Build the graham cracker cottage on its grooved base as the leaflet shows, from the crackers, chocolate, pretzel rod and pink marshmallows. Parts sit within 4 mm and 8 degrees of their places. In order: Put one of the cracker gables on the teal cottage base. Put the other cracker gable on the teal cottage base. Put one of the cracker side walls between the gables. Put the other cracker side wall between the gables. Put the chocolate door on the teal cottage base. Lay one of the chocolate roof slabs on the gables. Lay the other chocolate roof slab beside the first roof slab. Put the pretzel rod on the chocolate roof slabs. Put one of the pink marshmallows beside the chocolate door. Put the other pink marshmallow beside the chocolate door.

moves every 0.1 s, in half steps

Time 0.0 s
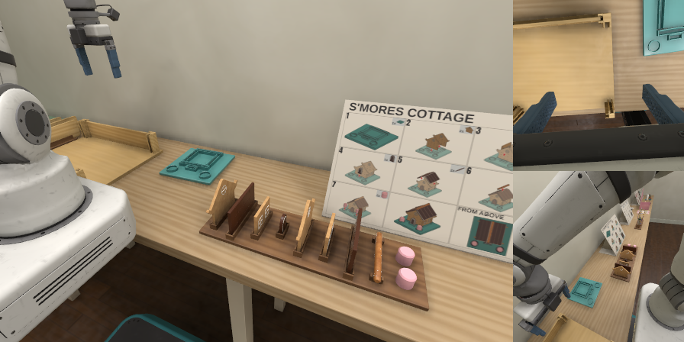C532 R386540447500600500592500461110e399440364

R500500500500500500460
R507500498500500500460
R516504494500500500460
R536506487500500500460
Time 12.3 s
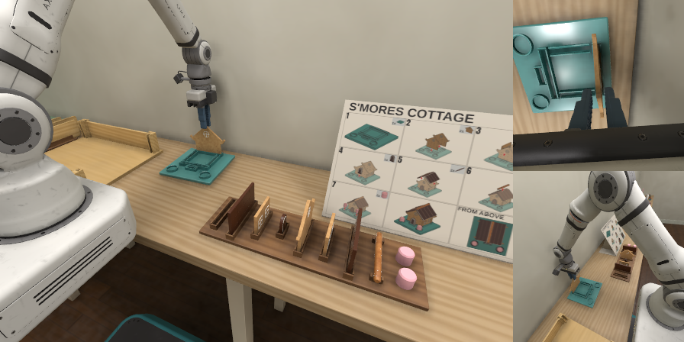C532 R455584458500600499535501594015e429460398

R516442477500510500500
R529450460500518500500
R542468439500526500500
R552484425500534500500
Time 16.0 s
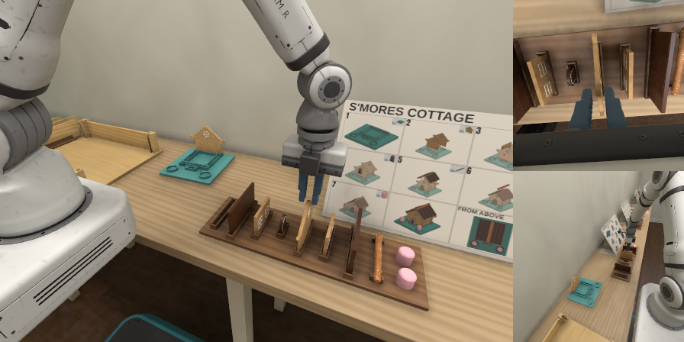C532 R527587354499600500592501460015e465458346

R500526500499500498500
R500512500
R500504500
hold
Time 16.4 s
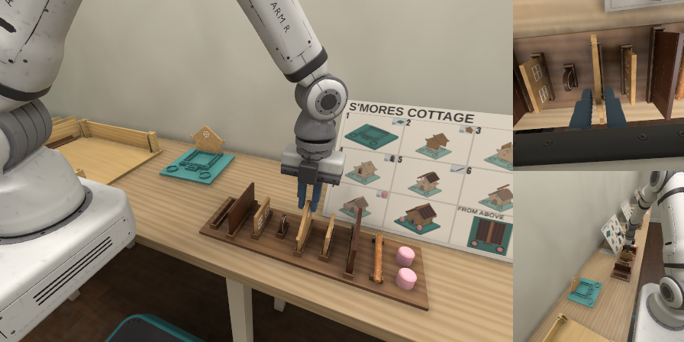C532 R527591354500600500592499460015e467460346

R500500500500500500497
hold
hold
R500500500500500500497
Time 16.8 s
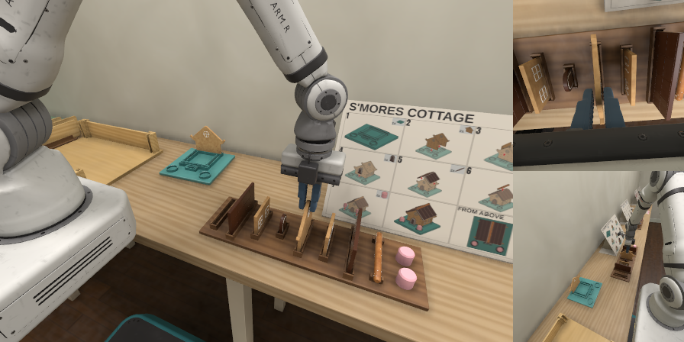C532 R527591354501600500592499460012e467460346

hold
R500500500500500500497
hold
hold
hold
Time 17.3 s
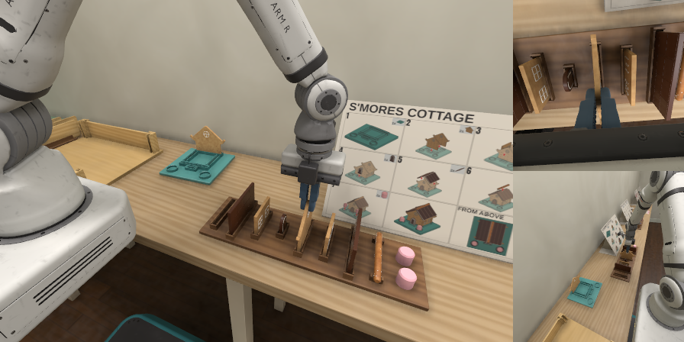C532 R527591354500600500592499460006e467460346

hold
R500494500500500500507
R500484500
R498462501
R495444505500498500500
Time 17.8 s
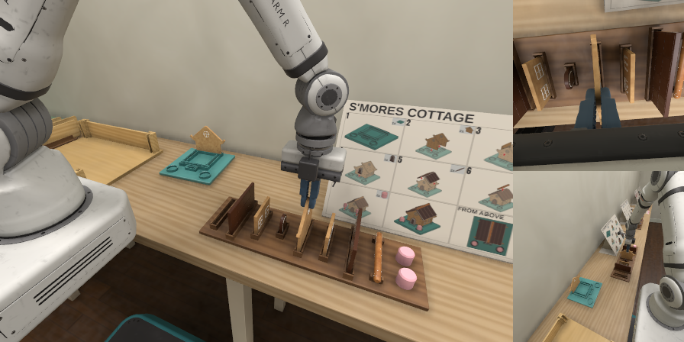C532 R527588354500600500592499460006e465458346

R483430516500490500500
R470428528500482500500
R454436544500474500500
R440448557501466502500
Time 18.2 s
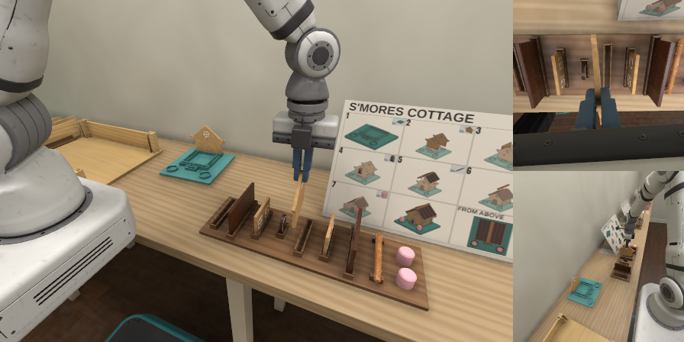C532 R521574360501600500596499470006e454451347

R433458568501462502500
R431464569500460502500
R428474570500458500500
R428484570500458500500
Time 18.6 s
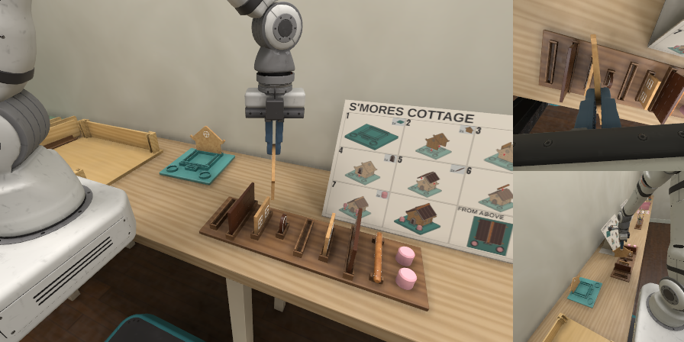C532 R507566373500600500600500498006e441445351

R431496569502458500500
R431504569502460500500
R431510569501460502500
R430510571500458502500
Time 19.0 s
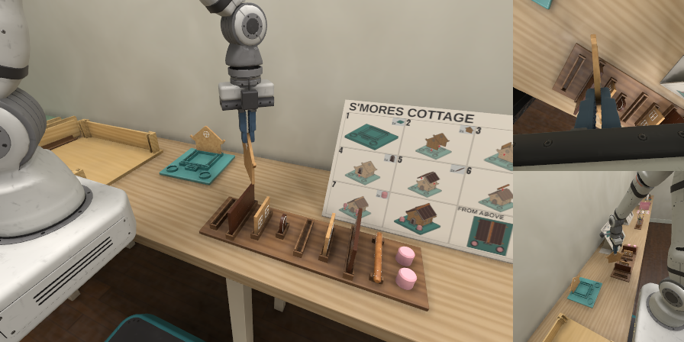C532 R493566388500600500596500527006e434443355

R430510571500458500500
R428510570502460500500
R429510569502460500500
R431512569502458500500
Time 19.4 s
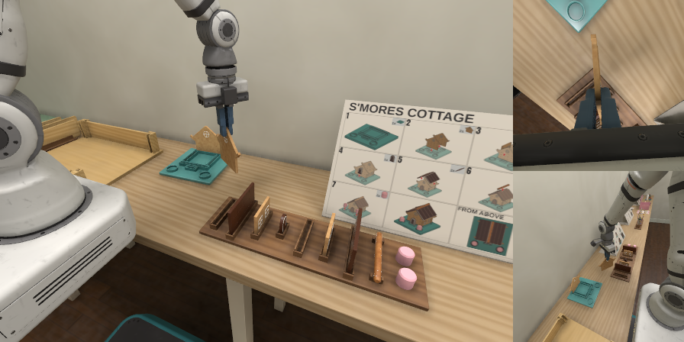C532 R479569402500600500585500553006e429442360

R431512569500458500500
R430510571500460502500
R430510571500460502500
R430510571502458500500
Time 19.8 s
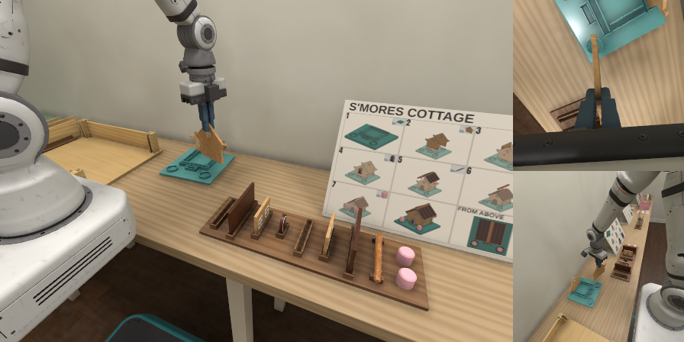C532 R465571416500600499566500575006e425443367

R431512569502458500500
R431512567502460500500
R442518559501466502500
R452522550501472502500
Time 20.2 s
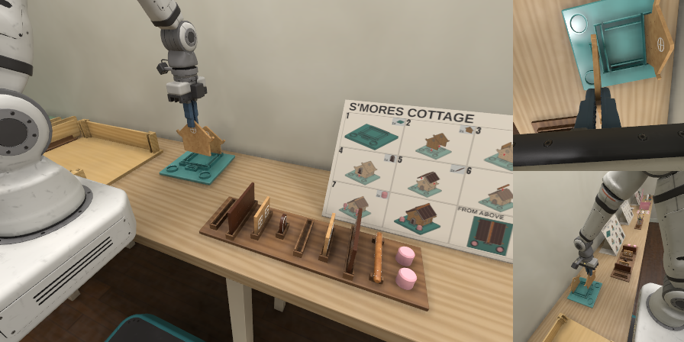C532 R451574430500600500542500591006e422445375

R469526531500482500500
R483524518500490500500
R494516509
R499508504
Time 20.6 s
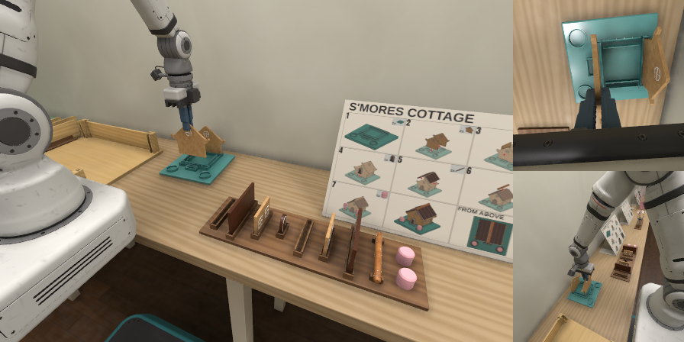C532 R447578434500600500534500594006e422448380

R500502500
hold
hold
R500506498
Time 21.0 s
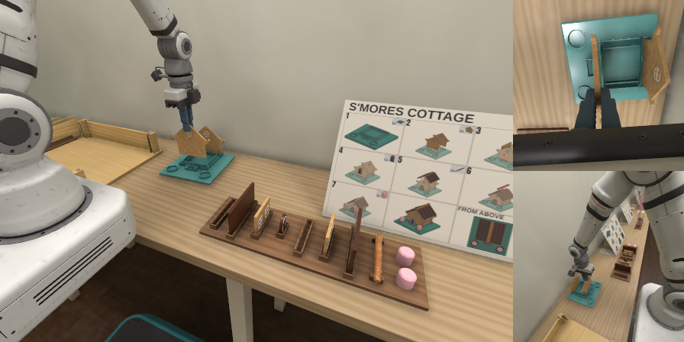C532 R447579434500600500534500594006e422448380

R500512500
R500524500
R500530500
R500534500500498500500
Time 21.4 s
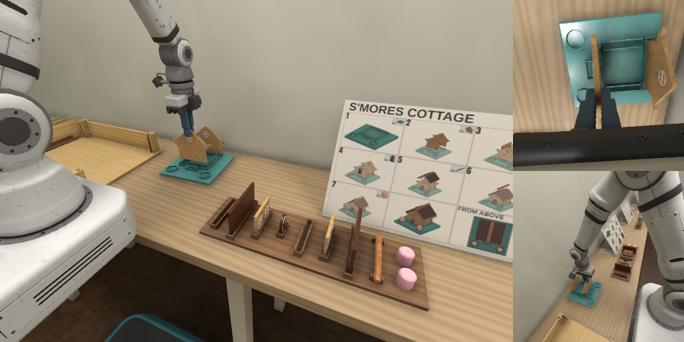C532 R447584434500600500534500594006e423449383

R500532500
R500526500
R500520498
R500512498
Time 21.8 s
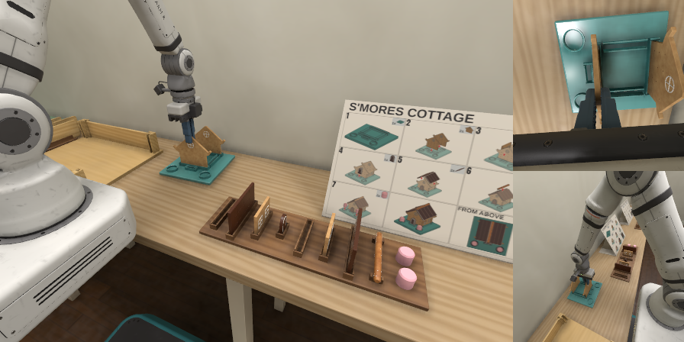C532 R447589434500600500533500594006e425452387

R500508500
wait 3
R500500500500500500510
R498500500500500500509
hold
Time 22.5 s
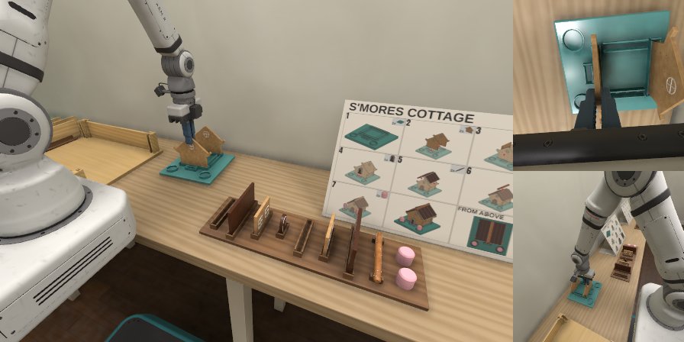C532 R447590434500600500533500594006e425453388

hold
hold
hold
hold
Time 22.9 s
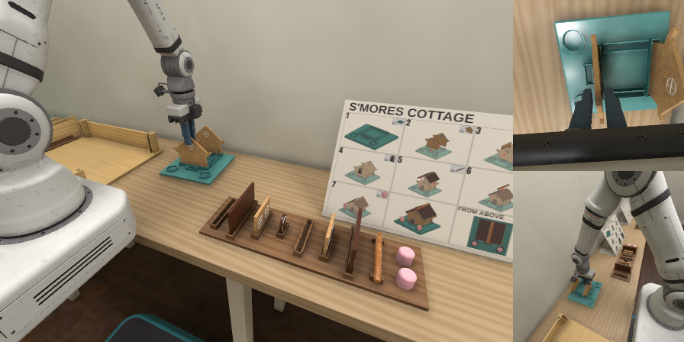C532 R447590434500600500533500594015e425453388

hold
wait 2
R500488500
R500476498
R503458497500502500500
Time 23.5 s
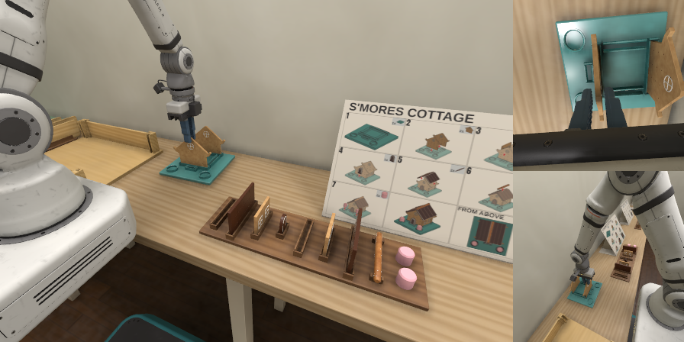C532 R447587434500600500533500594015e425452386

R506446493500504500500
R512446485500510500500
R521456472500518500503
R533476459500528500500
